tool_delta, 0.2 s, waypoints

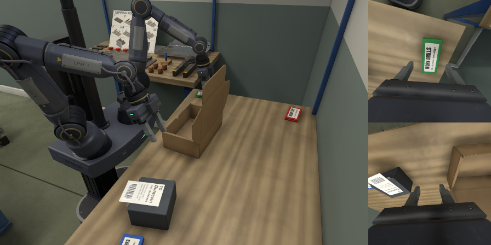R -101 482 632, 37 91 -19, 46 0 89, 50. L 105 575 1147, 17 98 -5, 26 0 97, 84. Base. Camera 1471, -2 57 82, 100 3 0

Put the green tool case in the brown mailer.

R500500500 L505502519500501500500 B500500500
